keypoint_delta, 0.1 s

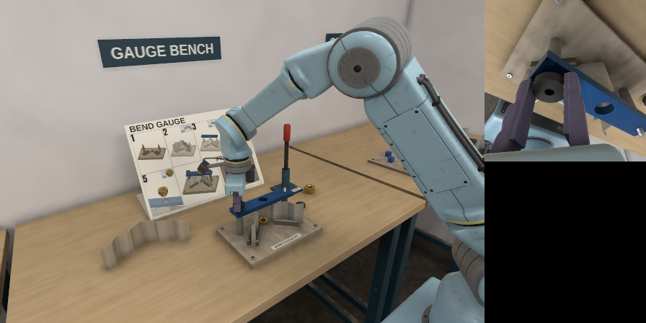R -22 379 647, 0 100 0, 9 0 100, 29. Camera 492, -1 39 92, 100 3 0

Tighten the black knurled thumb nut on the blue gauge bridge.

R506501500497500529507500467
